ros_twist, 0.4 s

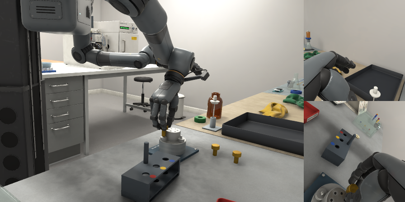R 418 -206 98, 0 0 -100, -64 -76 0, 18, tips 17 29 124, 25 63 124, 6 65 125, -14 43 56. L 542 152 216, 43 -64 -64, -90 -29 -32, 96, tips 17 13 122, 29 -106 123, 6 -107 125, -18 -107 121. Base. Camera 341 -972 337, 4 98 -21, 100 -3 4

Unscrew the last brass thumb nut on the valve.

right_twist: {linear: {x: -0.001, y: -0.004, z: -0.002}, angular: {x: 0.00, y: 0.00, z: -1.66}}
right_gripper: {position: 0.025}
right_thumb: {thumb_x: 0.000, thumb_y: -0.010, thumb_z: 0.001}
right_index: {index_x: 0.001, index_y: 0.011, index_z: 0.001}
right_middle: {middle_x: 0.000, middle_y: 0.008, middle_z: 0.001}
right_ring: {ring_x: 0.000, ring_y: 0.000, ring_z: 0.000}
left_twist: {linear: {x: 0.000, y: 0.000, z: 0.000}, angular: {x: 0.00, y: 0.00, z: 0.00}}
left_gripper: {position: 0.096}
left_thumb: {thumb_x: 0.000, thumb_y: 0.000, thumb_z: 0.000}
left_index: {index_x: 0.000, index_y: 0.000, index_z: 0.000}
left_middle: {middle_x: 0.000, middle_y: 0.000, middle_z: 0.000}
left_ring: {ring_x: 0.000, ring_y: 0.000, ring_z: 0.000}
cmd_vel: {linear: {x: 0.000, y: 0.000}, angular: {z: 0.000}}
